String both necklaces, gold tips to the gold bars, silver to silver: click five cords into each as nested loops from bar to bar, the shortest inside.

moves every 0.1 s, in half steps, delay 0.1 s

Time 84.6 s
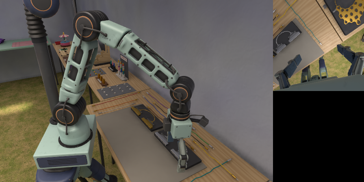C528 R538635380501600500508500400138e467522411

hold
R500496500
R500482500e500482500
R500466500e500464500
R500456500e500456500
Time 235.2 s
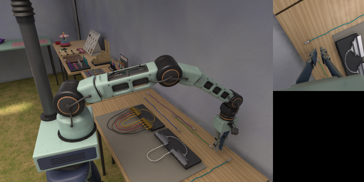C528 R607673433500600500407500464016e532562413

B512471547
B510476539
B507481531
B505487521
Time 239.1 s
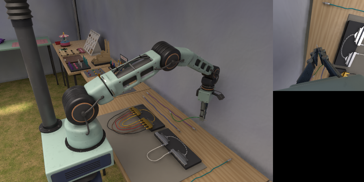C528 R594652482503600501454502411008e528551430

R459412595508448486500
R459412595509448484500
R460412594511450483500
R460410594511448483500
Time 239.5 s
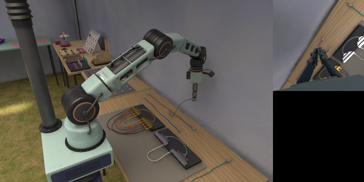C528 R585632503513599510492511401008e520539433

R460410594509448481500
R460412594508450480500
R461416589508452480500
R467424578506458481500
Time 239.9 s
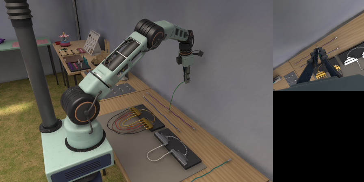C528 R577615521520596521528515405008e512533437

R475444556507470487500
R486466533507480490500
R495484514
hold
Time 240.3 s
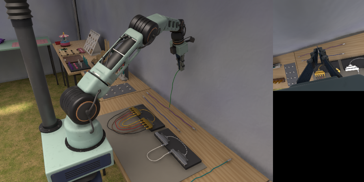C528 R573604532525592529548515414008e509530437

R500502500
R500502500500500500500
hold
R499496499
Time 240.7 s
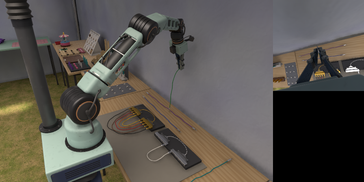C528 R572604532525592530548515414008e509530437

R500486497501500499500
R497474494
R490458488499500501500
R482450481496500504500
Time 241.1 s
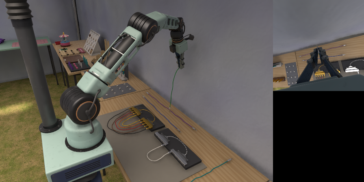C528 R572600531525592530549515414008e508527436

R478452474493500505500
R472462466490500507500
R464480456488500510500
R457494447485500513500e495480476
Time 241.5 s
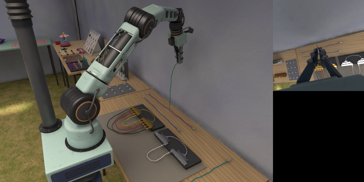C528 R566591525521594525548513413008e505522432

R448500439484500515500
R445502430481500515500
R436504422478500518500
R430504414478500518500
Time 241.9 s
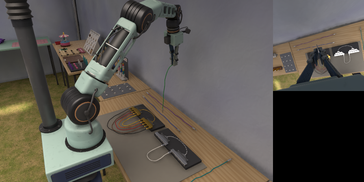C528 R555591511511599513547507412008e502516425

R425504410481500515500
R422502407486500512500
R421500406489500509500
R424502408490500507500
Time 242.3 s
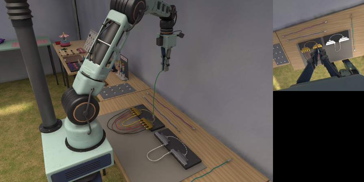C528 R538592491501600502546501411008e491505414

R431506415490500507500
R437514423490500507500
R445528433489500509500
R452542443489500509500
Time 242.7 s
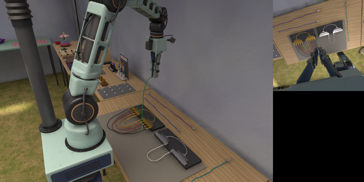C528 R522595471496600495547497412008e480498405

R461552451492500509500
R467550459493500507500
R475538471493500505500
R483528477494500503500
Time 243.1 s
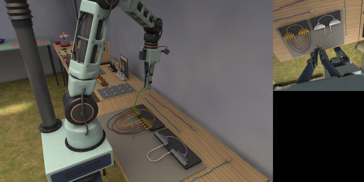C528 R515604463491599490547495412008e478497404

R491524478497500503500
R496530466499500504500
R495548446499500504500
R496566428499500504500
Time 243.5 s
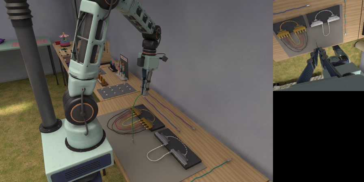C528 R513611456489599487547494412008e478497403

R499576415500500503500e512502481
R510580409504500501500
R525580411507500498500
R539578416510500495500
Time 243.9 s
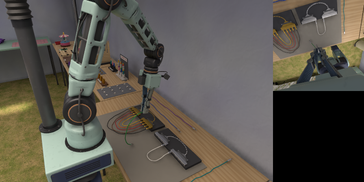C528 R514628438487599489547497412008e482498399

R551576424511500491500
R559578432511500485500
R569584449509500484500
R564590475505500486500
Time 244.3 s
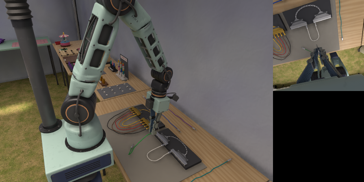C528 R525646422494600498547501412008e495503395

R547602505502500489500
R529610527
R518604533
R514586529
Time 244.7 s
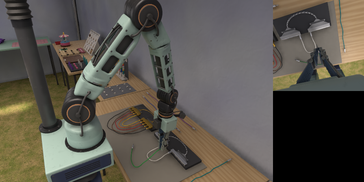C528 R535671424499600500547500412008e514518406

R508562521
R505536513
R503512506
hold
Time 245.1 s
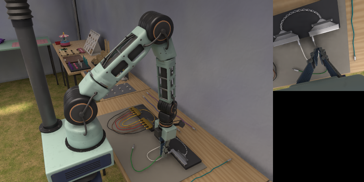C528 R536680426500600500547500412008e519525413

hold
R499500501
R503502500
R513506498
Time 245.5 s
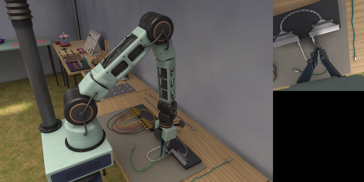C528 R536680427500600500547500412008e519525413

R524510498
R530514497
R532512497
R527506503
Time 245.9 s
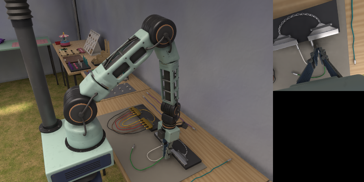C528 R541682426499600500547500412008e523529411

R522502509
R517500511
R517500511501500499500
R520500513503500497500
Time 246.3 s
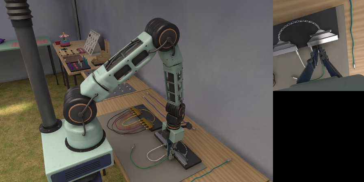C528 R546683427499600499547500412008e524530410

R525498515503500494500
R526498516504500493500
R530498517
R523498513505500494500
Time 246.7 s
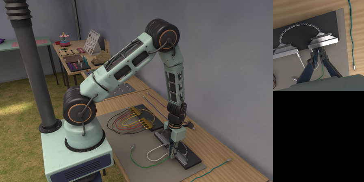C528 R548683428500600500546500411008e524531410

R519498512504500493500
R504498504500500497500
R497498500500500500500
R496498499
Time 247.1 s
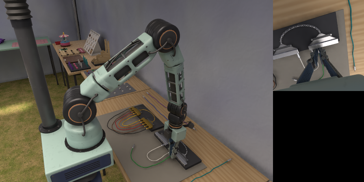C528 R548683428500600500546499411008e524530411

hold
hold
R496498499499500501510
R496498499499500501505
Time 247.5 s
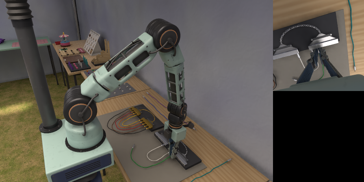C528 R548683428500600500546500411011e524530411

hold
hold
hold
hold
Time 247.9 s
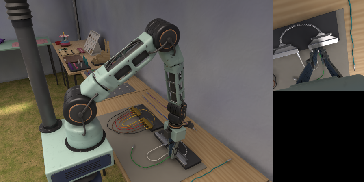C528 R547683428500600499546500411013e524530411

R500494500
R499478501
R485462508500492500503
R451452518500478500500
R418454533500462500500
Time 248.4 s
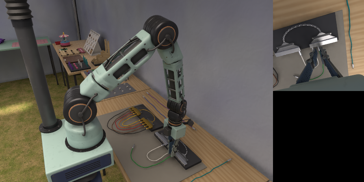C528 R545677429500600500550500413016e519524410

R396466543500452500500
R383482547500448500500
R382496549500446503500
R383506547500446503500
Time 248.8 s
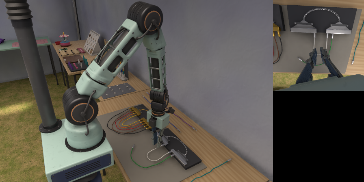C528 R518671441501600500581500441016e505516421

R390516546499450501500
R401518540500456500500
R432514527500470500500
R461510513500482503500
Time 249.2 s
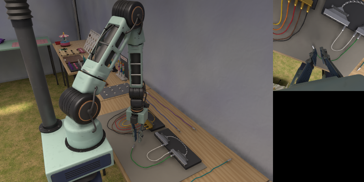C528 R498674449501600500595499470016e491517438

R485504508
hold
hold
hold
